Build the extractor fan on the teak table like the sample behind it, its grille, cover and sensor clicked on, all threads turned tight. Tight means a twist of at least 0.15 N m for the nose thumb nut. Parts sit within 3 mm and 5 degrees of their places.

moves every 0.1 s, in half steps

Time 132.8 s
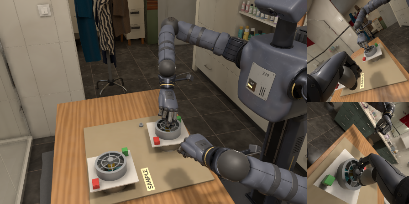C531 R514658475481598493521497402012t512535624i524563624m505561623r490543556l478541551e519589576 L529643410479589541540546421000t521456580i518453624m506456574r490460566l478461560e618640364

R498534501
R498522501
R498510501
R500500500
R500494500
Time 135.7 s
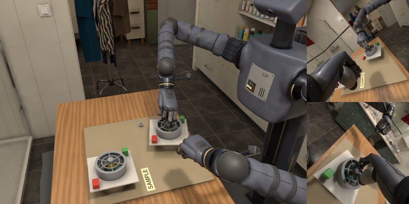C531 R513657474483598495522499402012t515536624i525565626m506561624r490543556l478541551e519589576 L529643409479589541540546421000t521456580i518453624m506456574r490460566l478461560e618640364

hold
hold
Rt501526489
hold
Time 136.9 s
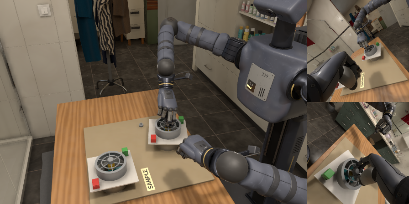C531 R513657475483598495522499402011t513536624i524565625m506560623r490543556l478541551e520589577 L528643409479589541540546421000t521456580i518453624m506456574r490460566l478461560e618640364

hold
hold
hold
Rt500513496i499493498m500494498
R502500499500502500500t500501500i500501500m500500501
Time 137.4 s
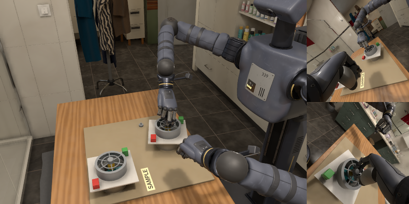C531 R513657476483598495521499402012t513535624i524565625m506560623r490543556l478541551e520589577 L528643409479589541540546421000t521456580i518453624m506456574r490460566l478461560e618640364

Rt500499500i500502500m500502500
R502498499500498500500t500498500i500503500m500503500
R503486501t500498499i500504500m500504500
R502470506t501490499i500508500m500509500r500499502l500499501
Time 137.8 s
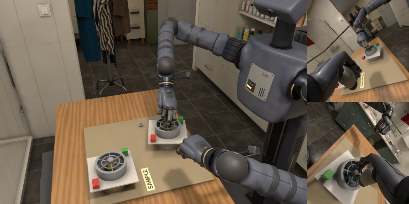C531 R513655476483598495522499402020t512531624i524569625m506564624r490543556l478541551e520589578 L528643409479589541540546421000t521456580i518453624m506456574r490460566l478461560e618640364

R505454526t502488499i500506500m500511501r500497503l501497503e520482531
R509446550t502491500i500502500m501506501r500498506l501498505
R513446565t502497500i500498500r500499504
R516450573r500500503l500500503
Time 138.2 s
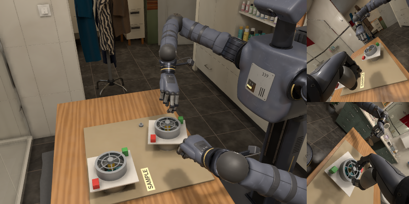C531 R516644487482598494522498402035t515522624i524572625m507571625r490541561l479539556e527587588 L529643409479589541540546421000t521456580i518453624m506456574r490460566l478461560e618640364

R516458573502500499500r500500502
R514464569r500500502l500500502
R512478557r500500502
R509492542r500500502l501500502
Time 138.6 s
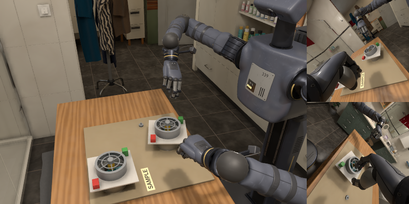C531 R519637500482598495522499402034t515522624i524571625m507571625r490541563l478539558e538591602 L529643409479589541540546421000t521456580i518453624m506456574r490460566l478461560e618640364

R504500522r500500502
Rr500500502
Rl500500501
hold
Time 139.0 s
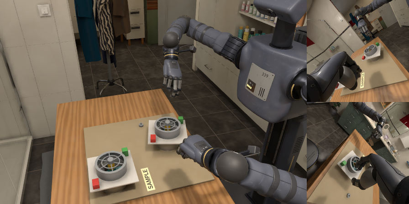C531 R519637502483598495522499402034t515522624i524571625m507571625r490540566l479539559e540593604 L528643409479589541540546421000t521456580i518453624m506456574r490460566l478461560e618640364

hold
hold
hold
hold
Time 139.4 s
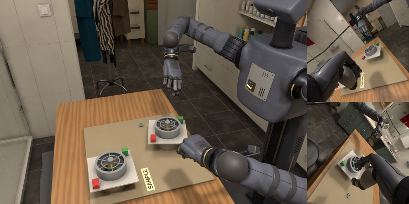C531 R519637502483598495522499402034t515522624i524571625m507571625r490540566l479539560e540593604 L529643409479589541540546421000t521456580i518453624m506456574r490460566l478461560e618640364

hold
hold
hold
hold
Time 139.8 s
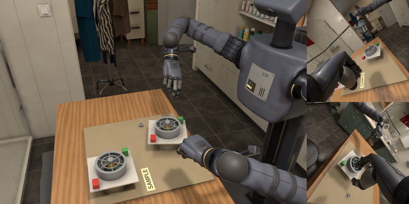C531 R519637502483598495522499402034t515522624i524571625m507571625r490540566l479539560e539593604 L529643409479589541540546421000t521456580i518453624m506456574r490460566l478461560e618640364

done
